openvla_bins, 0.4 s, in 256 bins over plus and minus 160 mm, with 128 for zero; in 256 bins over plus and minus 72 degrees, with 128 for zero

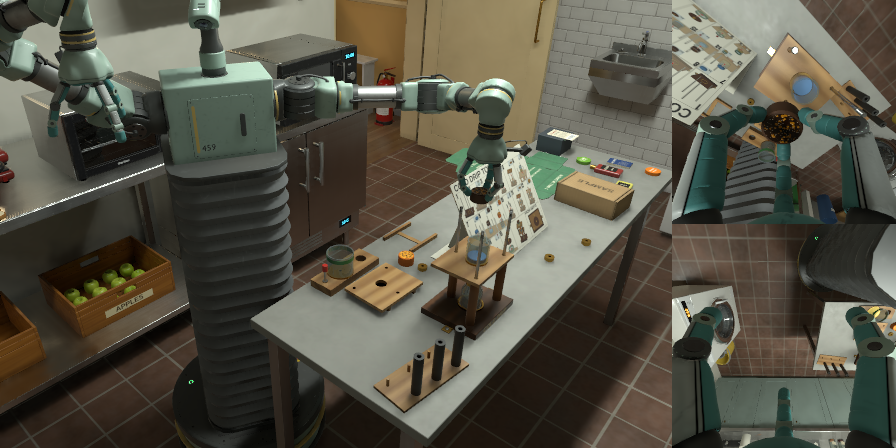R -463 -192 1111, 1 86 51, 95 -16 26, 142, tips 0 -82 147, 71 41 147, -71 41 147. L 365 -82 1429, 0 86 51, 44 46 -78, 43, tips 0 27 146, 26 -16 146, -27 -16 146. Base. Camera 1001, -1 -86 -51

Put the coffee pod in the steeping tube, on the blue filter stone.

128 128 128 128 128 128 255 128 128 128 128 128 128 128 128 128 128 182 137 128 135 132 51 128 128 128 128 128 128 128 128 128 128 128 128
